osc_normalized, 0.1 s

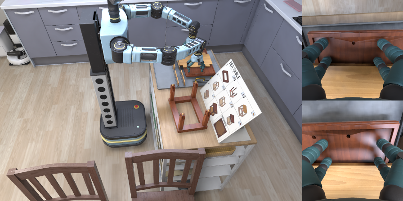R 590 -84 51, 1 1 -100, -100 5 -1, 79, tips 19 -48 131, 19 47 131, -19 48 131, -19 -48 131. L 601 141 52, 1 11 -99, 100 -5 0, 80, tips 19 48 131, 19 -48 131, -19 -48 131, -19 48 131. Base. Camera 148 -1252 1076, 7 66 -75, 99 -10 0

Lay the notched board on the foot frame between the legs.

[0.003, 0.013, -0.001, 0.000, 0.000, 0.000, -0.43, 0.000, 0.000, 0.000, 0.000, 0.000, 0.000, 0.000, 0.000, 0.000, 0.000, 0.000, 0.000, -0.002, -0.011, 0.003, 0.000, 0.000, 0.000, -0.44, 0.000, 0.000, 0.000, 0.000, 0.000, 0.000, 0.000, 0.000, 0.000, 0.000, 0.000, 0.000, 0.000, 0.000, 0.000]
